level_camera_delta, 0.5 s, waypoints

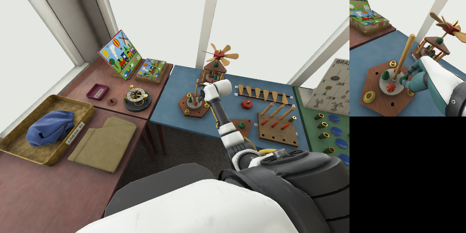R 164 630 568, -25 97 5, 9 -3 100, 3, tips 16 35 124, 16 59 125, 6 45 63, -10 43 56, -22 42 51. Base. Camera 732, 0 83 55, 100 0 0

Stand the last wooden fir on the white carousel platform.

R500507500501500501498t501510497i501490497m500500500r500500500l501500500 B500500500
